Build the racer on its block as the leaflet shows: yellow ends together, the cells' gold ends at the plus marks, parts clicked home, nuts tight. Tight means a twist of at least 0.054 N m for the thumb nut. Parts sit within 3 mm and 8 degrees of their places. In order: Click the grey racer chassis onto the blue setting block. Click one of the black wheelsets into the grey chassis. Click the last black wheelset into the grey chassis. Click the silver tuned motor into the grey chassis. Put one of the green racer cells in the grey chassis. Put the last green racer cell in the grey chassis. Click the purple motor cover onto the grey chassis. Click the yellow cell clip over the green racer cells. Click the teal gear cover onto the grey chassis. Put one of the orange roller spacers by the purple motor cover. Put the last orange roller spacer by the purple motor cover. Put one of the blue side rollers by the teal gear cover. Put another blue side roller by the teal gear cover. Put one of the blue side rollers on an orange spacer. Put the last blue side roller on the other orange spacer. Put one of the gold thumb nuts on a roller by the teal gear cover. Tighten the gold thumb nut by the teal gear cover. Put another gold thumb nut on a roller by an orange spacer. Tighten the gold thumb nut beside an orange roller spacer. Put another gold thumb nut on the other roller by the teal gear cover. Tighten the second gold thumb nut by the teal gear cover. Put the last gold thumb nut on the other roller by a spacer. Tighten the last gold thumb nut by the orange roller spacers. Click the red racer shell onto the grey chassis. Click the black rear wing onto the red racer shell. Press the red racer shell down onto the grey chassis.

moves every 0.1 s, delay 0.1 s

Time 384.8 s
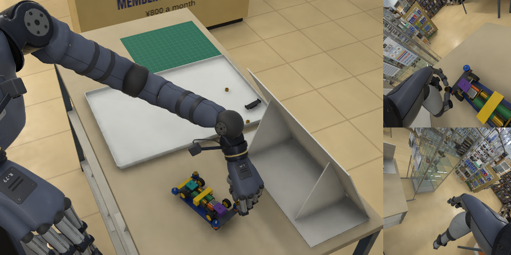C545 R453633337500600500590500457096t515488623i521606624m504606625r487607622l472604602e377615294 L531739425500600500460500591006t518468606i519438607m506456573r490458564l478460559e461693497

Lt501493498i500508498
Lt500491497i501510497
Lt498493498i501508498
Lt498493498
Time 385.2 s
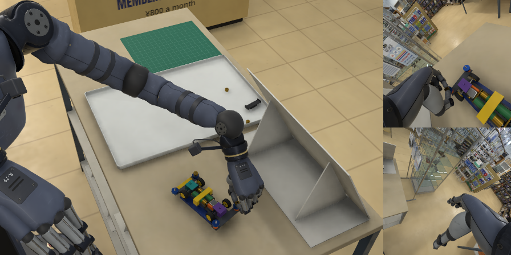C545 R453633337500600500590500457096t515488623i521606624m504606625r487607622l472604602e377614294 L531739425500600500460500591001t518465606i518442607m506456572r490458564l478460559e461693497

Li502508496
Lt498492497
Li503508496
Lt498491496
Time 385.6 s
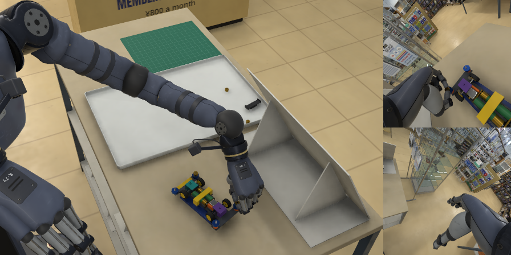C545 R453633337500600500590500457096t515488623i521606624m504606625r487607622l472604602e377615294 L531739425500600500460500591001t516465607i520443608m506456573r490458564l478460559e461693497

Lt498491496i502509496
Lt499490496
Li499509496
Lt497499500i502501500
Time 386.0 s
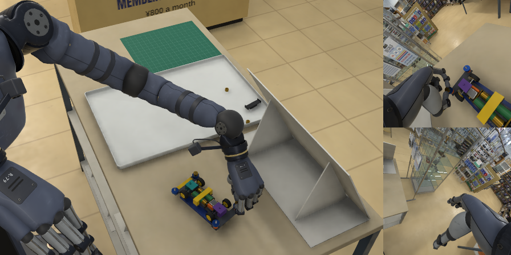C545 R453633337500600500590500457096t515488623i521606624m504606625r487607622l472604602e377615294 L531739425500600500460500591000t511464607i525444608m506456573r490458564l478460559e461693497

Lt496502500i503498500
Li503497500
Lt501503500i500496500
Lt506503500i495496500
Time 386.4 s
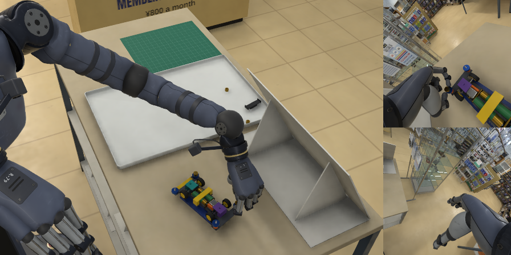C545 R453633337500600500590500457096t515488623i521606624m504606625r487607622l472604602e377615294 L531739425500600500460500591002t508466607i528442608m506456573r490458564l478460559e461693497

Lt510503500i491496500
Lt509502500i492497500
Lt506499499i496502499
Lt502495498i499507498
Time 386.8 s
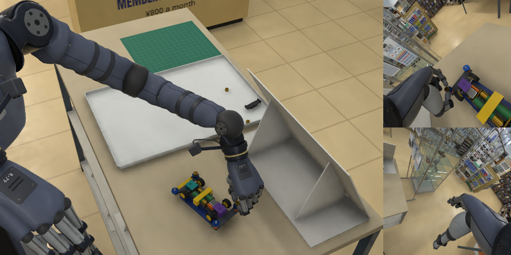C545 R453633337500600500590500457096t515488623i521606624m504606625r487607622l472604602e377615294 L531739425500600500460500591006t519468607i519438608m506456573r490458564l478460559e461693497

Lt501491497i501511497
Lt498492497i501509497
hold
Lt498493497i502508496
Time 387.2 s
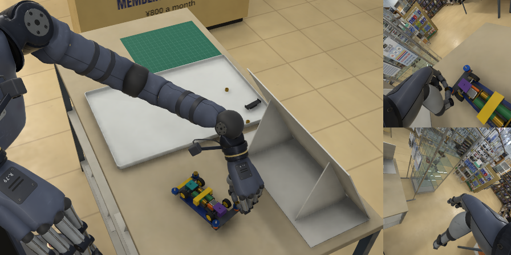C545 R453633337500600500590500457096t515488623i521606624m504606625r487607622l472604602e377614294 L531739425500600500460500591001t518465606i518442607m506456572r490458564l478460559e461693497

Lt498492497
Li503508496
Lt498491496i502509496
Li502509496
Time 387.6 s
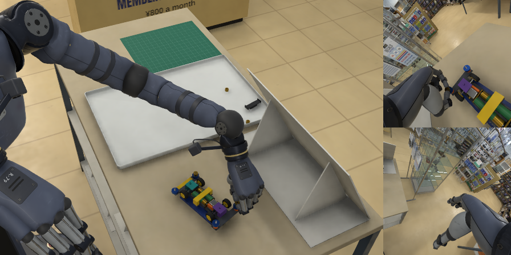C545 R453633337500600500590500457096t515488623i521606624m504606625r487607622l472604602e377615294 L531739425500600500459500591000t514465607i522443608m506456573r490458564l478460559e461693497

Lt499490496
Li499509496
Lt498499500i502502500
Lt497502500i503499500
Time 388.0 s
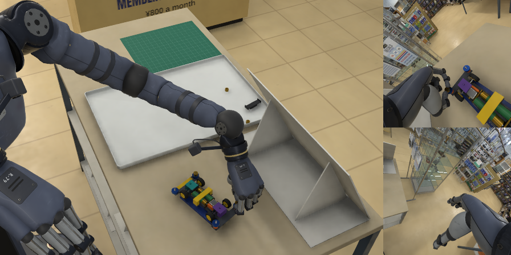C545 R453633337500600500590500457096t515488623i521606624m504606625r487607622l472604602e377615294 L531739425500600500460500591000t510463606i525445608m506456573r490458564l478460559e461693497

Lt497503500i504497500
Lt499503500i501496500
Lt504503500i497495500
Lt509503500i492496500
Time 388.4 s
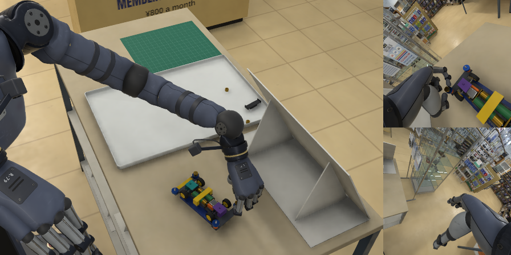C545 R453633337500600500590500457096t515488623i521606624m504606625r487607622l472604602e377615294 L531739425500600500460500591003t509467606i527441608m506456573r490458564l478460559e461693497

Lt511502500i491497500
Lt507500499i494500499
Lt503496499i498505499
Lt501492498i501509498
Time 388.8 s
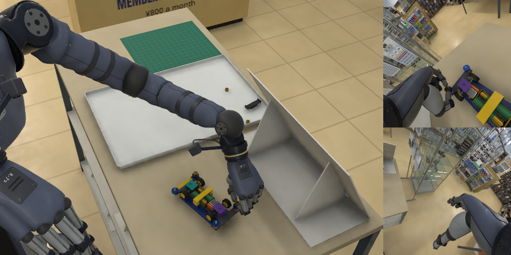C545 R453633337500600500590500457096t515488623i521606624m504606625r487607622l472604602e377615294 L531739425500600500460500591005t519468606i519439607m506456573r490458564l478460559e461693497

Lt500491497i501510497
Lt498493498i501508497
Lt498493497i501508496
Lt498492497i502508496
hold
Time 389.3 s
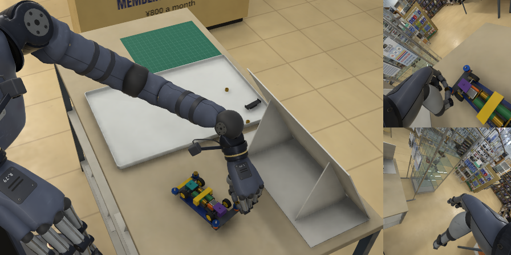C545 R453633337500600500590500457096t515488623i521606624m504606625r487607622l472604602e377615294 L531739425500600500460500591001t517465607i519442608m506456573r490458564l478460559e461693497

Lt498491497i503509496
hold
Lt499491496
Li500509496
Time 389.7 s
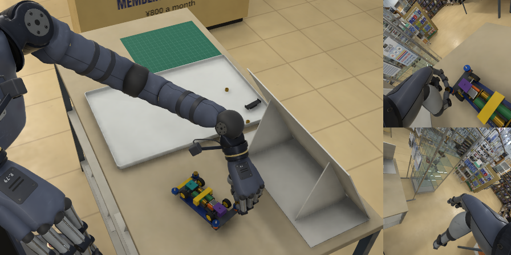C545 R453633337500600500590500457096t515488623i521606624m504606625r487607622l472604602e377615294 L531739425500600500459500591000t512464607i523443608m506456573r490458564l478460559e461693497

Lt501491497
Lt498501500i503500499
Lt497504500i503497500
Li502496500
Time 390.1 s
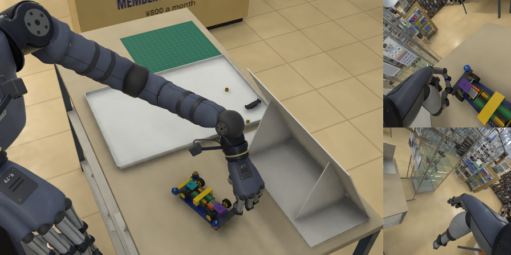C545 R453633337500600500590500457096t515488623i521606624m504606625r487607622l472604602e377615294 L531739425500600500459500591000t509462606i526446607m506456573r490458564l478460559e461693497

Lt502504500i499495500
Lt507503500i494495500
Lt510503500i490496500
Lt509501500i492499500
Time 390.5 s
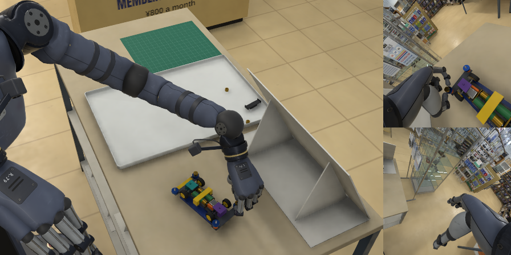C545 R453633337500600500590500457096t515488623i521606624m504606625r487607622l472604602e377615294 L531739425500600500460500591005t512467606i524439607m506456573r490458564l478460559e461693497

Lt505498499i496503499
Lt502494498i500508498
Lt500491497i501511497
Lt498492498
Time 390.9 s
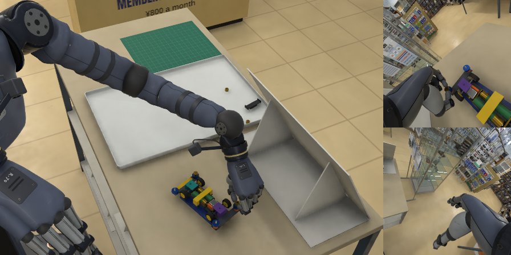C545 R453633337500600500590500457096t515488623i521606624m504606625r487607622l472604602e377615294 L531739425500600500460500591002t519466605i518442607m506456572r490458564l478460559e461693497

Li501508497
Li502508496
Lt498492497
Li503508496
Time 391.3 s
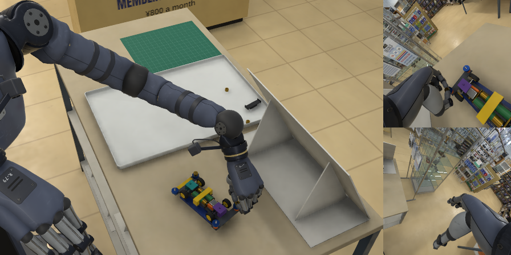C545 R453633337500600500590500457096t515488623i521606624m504606625r487607622l472604602e377615294 L531739425500600500460500591001t517465607i519443608m506456572r490458564l478460559e461693497

Lt498491496
Lt498491496i502509496
Lt499490496
hold
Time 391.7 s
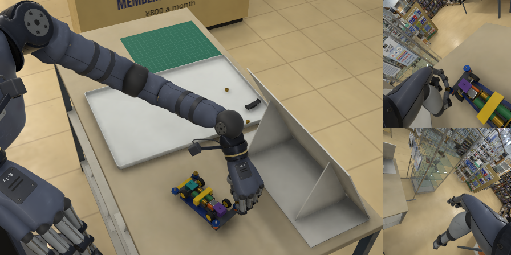C545 R453633337500600500590500457096t515488623i521606624m504606625r487607622l472604602e377615294 L531739425500600500459500591000t513464607i524444608m506456573r490458564l478460559e461693497

Lt497499500i502501500
Lt496502500i503499500
Lt496502500i503497500
Lt500503500i501496500
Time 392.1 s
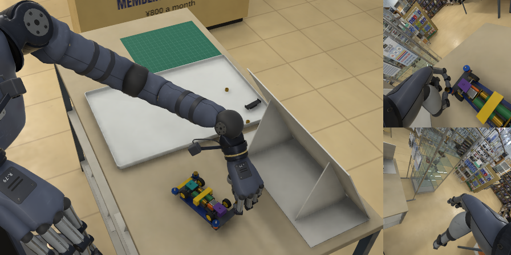C545 R453633337500600500590500457096t515488623i521606624m504606625r487607622l472604602e377615294 L531739425500600500460500591000t509464607i527444608m506456573r490458564l478460559e461693497

Lt505503500i496495500
Lt510503500i492496500
Lt510502500i491497500
Lt506500499i494501499
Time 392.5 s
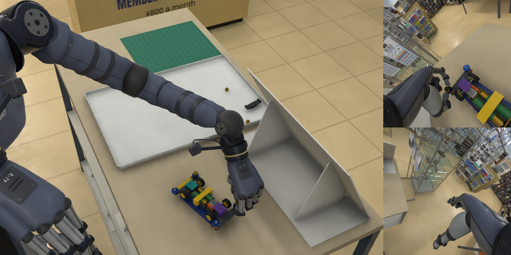C545 R453633337500600500590500457096t515488623i521606624m504606625r487607622l472604602e377615294 L531739425500600500460500591006t515468607i522438608m506456573r490458564l478460559e461693497

Lt502496498i498506498
Lt500492497i501510497
Lt499491498i502510497
hold
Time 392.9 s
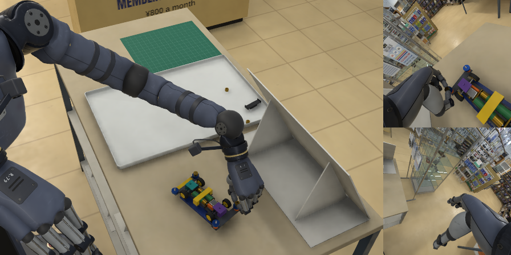C545 R453633337500600500590500457096t515488623i521606624m504606625r487607622l472604602e377614294 L531739425500600500460500591001t519466606i518442607m506456572r490458564l478460559e461693497

Lt498493498
Li502508496
Lt498492496
Lt498492496
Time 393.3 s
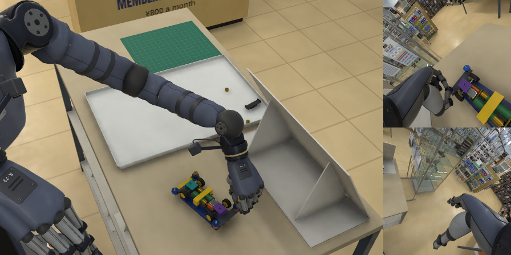C545 R453633337500600500590500457096t515488623i521606624m504606625r487607622l472604602e377615294 L531739425500600500459500591001t516465607i520443608m506456573r490458564l478460559e461693497

Lt498491496i501509496
Li501509496
Lt499490496
Lt497498500i502502500
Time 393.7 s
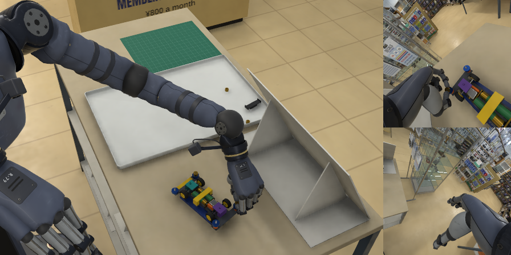C545 R453633337500600500590500457096t515488623i521606624m504606625r487607622l472604602e377615294 L531739425500600500460500591000t512464607i524444608m506456573r490458564l478460559e461693497

Lt496500500i503500500
Lt496502500i504498500
Lt498503499i502497499
Lt503503499i498496499
